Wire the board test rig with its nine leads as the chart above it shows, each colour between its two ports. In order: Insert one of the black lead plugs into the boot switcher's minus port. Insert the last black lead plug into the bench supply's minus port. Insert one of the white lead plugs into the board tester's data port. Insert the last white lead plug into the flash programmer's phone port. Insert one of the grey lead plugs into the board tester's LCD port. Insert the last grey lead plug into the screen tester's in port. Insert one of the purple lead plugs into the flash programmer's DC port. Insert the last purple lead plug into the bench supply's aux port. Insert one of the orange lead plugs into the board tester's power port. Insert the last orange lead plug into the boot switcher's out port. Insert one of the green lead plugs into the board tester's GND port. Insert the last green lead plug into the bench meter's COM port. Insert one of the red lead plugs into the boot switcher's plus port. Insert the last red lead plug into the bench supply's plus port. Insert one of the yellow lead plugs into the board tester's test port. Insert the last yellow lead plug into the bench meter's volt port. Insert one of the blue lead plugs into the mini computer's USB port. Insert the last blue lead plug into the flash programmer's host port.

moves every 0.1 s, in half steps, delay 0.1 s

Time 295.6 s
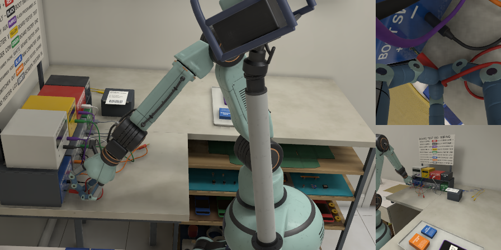C530 R434697485443582498582558504000t500493630i507503634m491502634e529590516

R490498503
R489496501
R489498501i482490485
hold
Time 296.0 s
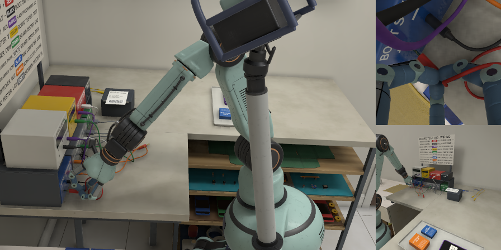C530 R433696485443582498582557504000t500493630i507504634m491503634e529590516

Rt500507495m519491485
hold
hold
R490498498
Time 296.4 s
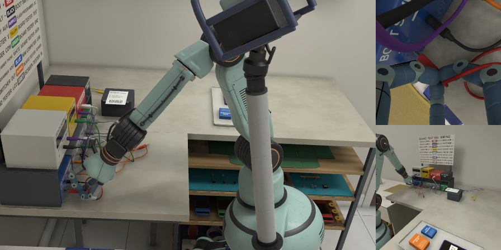C530 R433697485443582498582557504000t500494631i507504634m491503635e529590516

R489498496
R487498497
R484500499
hold
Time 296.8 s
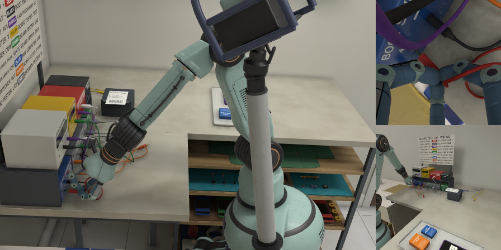C530 R433696485443582498582557504000t500494631i507505634m491503635e529590516

hold
R493500499
R503500501
R510502502
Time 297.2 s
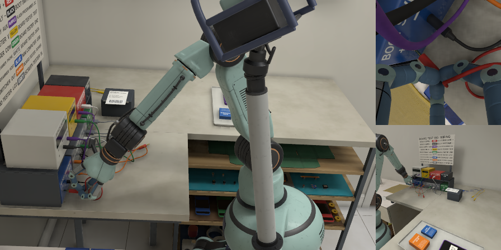C530 R434696485442582498582558504000t500493631i507504634m491502635e530590517

R513502500
R511500499t500507495i484491487m517493486
Rt500505496i486493489m515494488
hold
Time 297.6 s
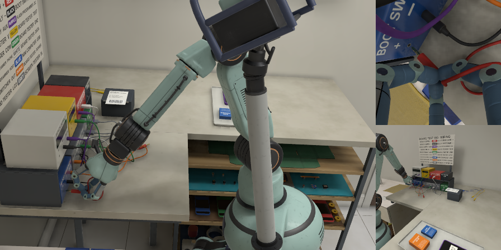C530 R435696485442582498582558504000t500493631i507503634m491502635e531589517

hold
R496498502500498500500
R493496504498496501500
R492498502
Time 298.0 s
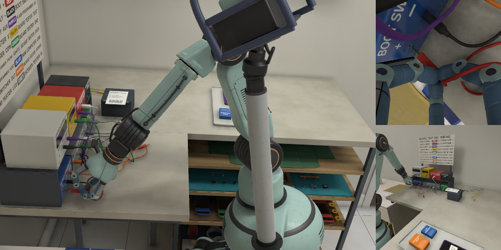C530 R435696485442582496581558505000t500492631i507503634m491502635e531589517

R495502498
R496506497
R496504497
R495502498
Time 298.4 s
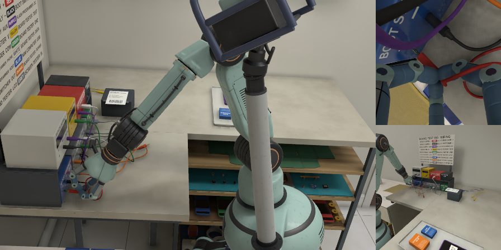C530 R434697485442581496581558505000t500492631i507503634m491502635e530590517

R496500500
R495498503
R495496503
hold
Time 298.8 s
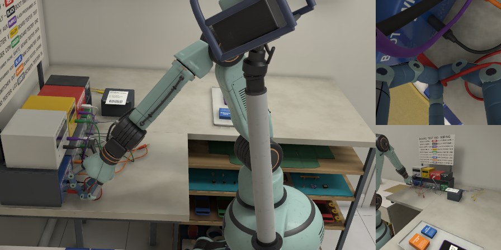C530 R433696485442582496581558505000t500492631i507503634m491502635e530590517

Rt500507496i484492488m517494487
Rt500508495i483491486m518493486
Rt500509494i482490485m519492484
hold
R497500499
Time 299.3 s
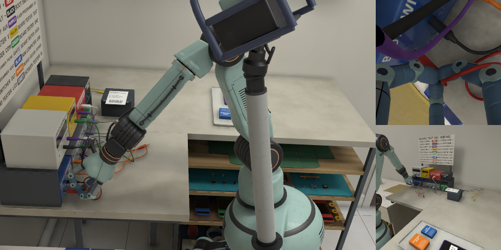C530 R433696485442582496581558505000t500493631i507503635m491502635e530590517

hold
R496500500
R494500501
R494500501
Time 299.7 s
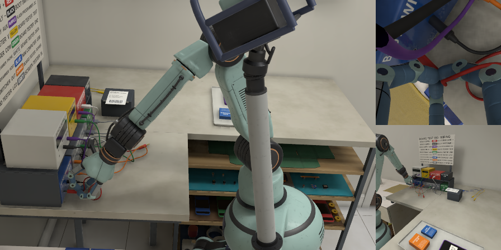C530 R432696485442582496581558505000t500493631i507503635m491502635e529590517

hold
hold
R491500500t500510492i479489481m522490480
R485500501t500516486i473485470m528487470
R484500499i472485469m529486469
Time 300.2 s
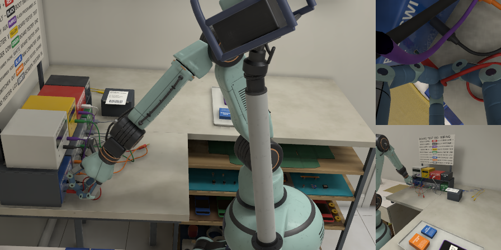C530 R431696485442582496581558505000t500493631i507503635m491502635e528590516

R484500499t500516486i472484469m529486468
R480500501t500516486
R478502500
R476504501
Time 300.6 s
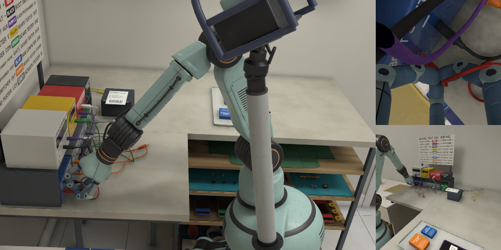C530 R429696485442581496581559504000t500494631i507504635m491503635e527591516

R478502500
R478502500m530485468
Rt500515486
Ri471482468
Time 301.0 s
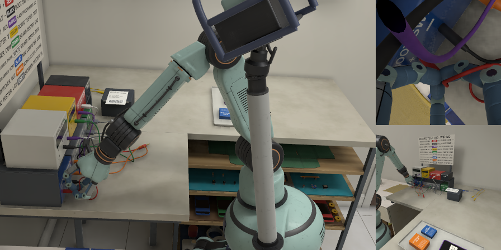C530 R429696485442581497581558504000t500496631i507506635m491504635e527591516

hold
R480504501i473482470m529484469
R487504502t500508491i479486478m523488477
R496504500t500496498i495495492m507497491
R496504502t500488501i507502497m495504496
R496504502t500488502i509504499m493506498
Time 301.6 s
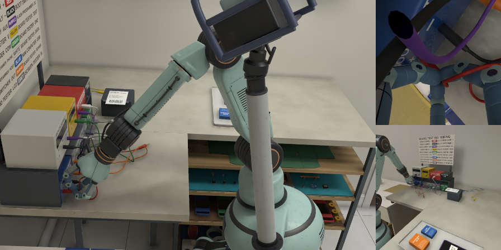C530 R429696485441581497581559504001t500493630i507505633m491504634e527591516

R503502501t500490503i510505500m493506499
R512504501i506503501m495503501
R530502501t500497501i502501500m499501500
R552498501498500496500t500499500
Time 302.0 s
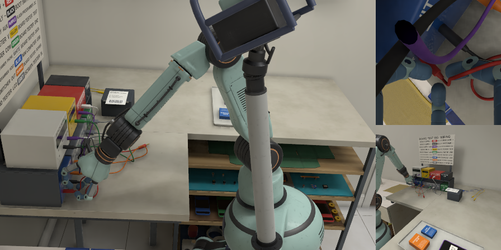C530 R430696485441581496581559504021t500482632i516509632m484509632e529590517

R578492499496512493500
R594492504495526489500t500501500
R586490529492542488500
R566490556491556487500
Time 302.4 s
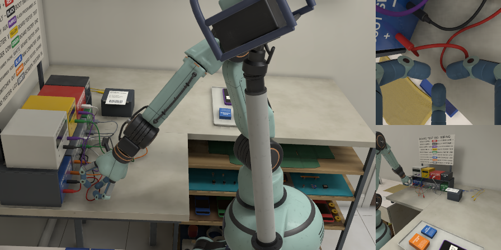C530 R448694486445584501583555491021t500482632i516509632m484510632e541586521

R544490574492566488500i499500500
R530488581493572490500
R525488581494574492500
R523488578496572493500
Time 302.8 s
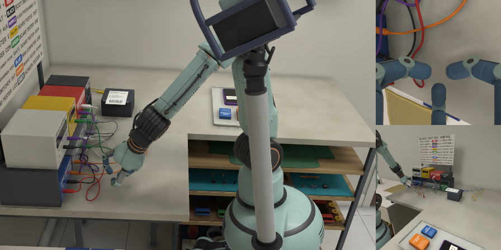C530 R457692503457588520571547448020t500482633i516509632m484510632e547584523

R521488574496572493500
R519488573497576495500
R518490572499574494500
R518490572501574493500
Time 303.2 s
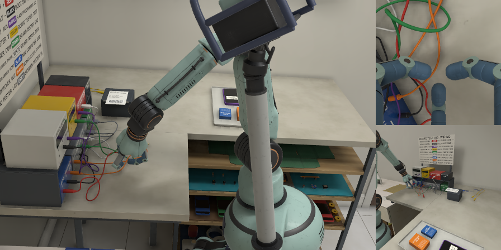C530 R463689520476590536535542416020t500482633i515509632m484510632e545585523

R517490570502574495500
R515488571503576496500
R515490571504574496500
R518490572504574494500
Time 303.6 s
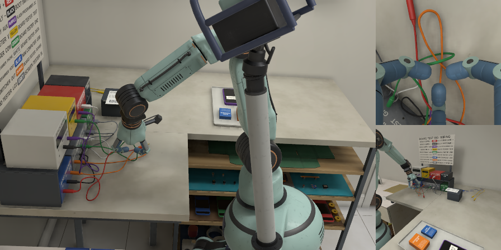C530 R467687535502591542487542410020t500482633i515509632m484510632e539586523

R519490573506574495500
R519490573506572495500
R519488578506572495500
R520490580508570494500
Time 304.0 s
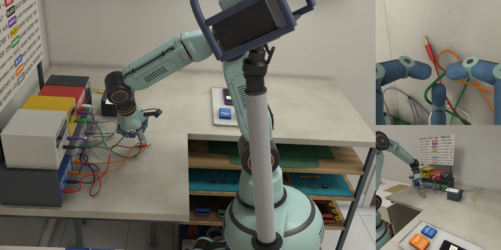C530 R472685551528589536443546432020t500482633i515509632m484510632e531589526

R520498571507562492500
R516508559504550491500
R509522536504532491500m500499501
R503532514503516492500
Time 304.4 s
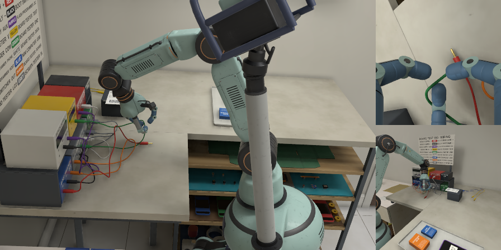C530 R477685565546586523422551463020t500482633i515509632m485510632e523594531

R499522503
hold
R500500500500500500500m499498500
hold
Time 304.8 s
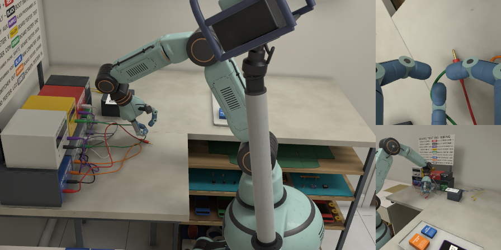C530 R477688566549584522423554467020t500482633i515509632m485510633e520596532

R501502502
hold
hold
hold
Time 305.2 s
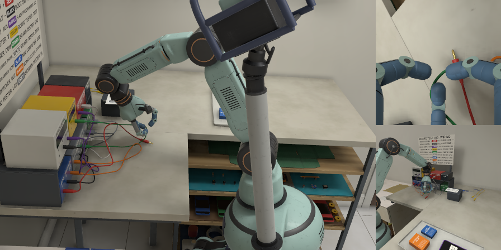C530 R477689566549584522423554467020t500482633i515509632m485509633e520596532

R501500497
R504498480
R504496462
R505492453
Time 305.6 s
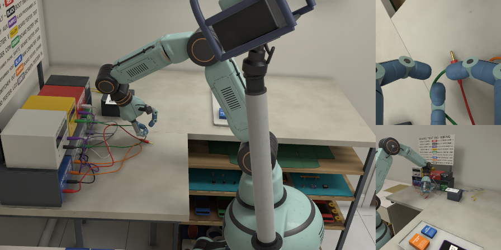C530 R477688563549584522423554467020t500482633i515509632m484508633e521595530

R505492448
R505494448
R505494448
R505492448m500501500
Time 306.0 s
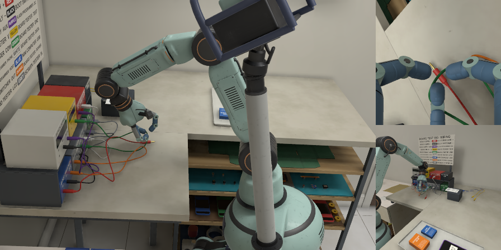C530 R478687552549584522423554467020t500482633i515509632m484508633e524593527

R504492449
R504494451
R505494457
R503496474
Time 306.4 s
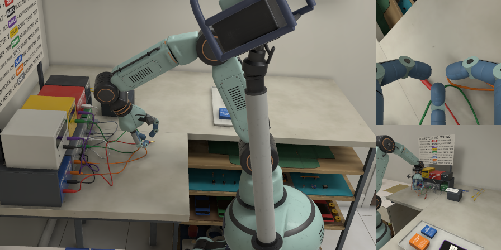C530 R479685541549584522423554467020t500482633i515509632m484509633e526592525

hold
hold
hold
R491502518498494501500t500498500i501500501m499501500
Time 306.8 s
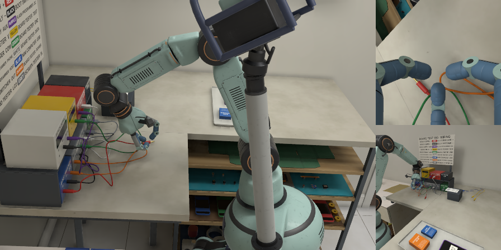C530 R479685539549584522423554467020t500482633i515509632m484509633e526592524

R482504536497486504500
R477504547497484504500
R476504550497482504500
R474504551498480505500
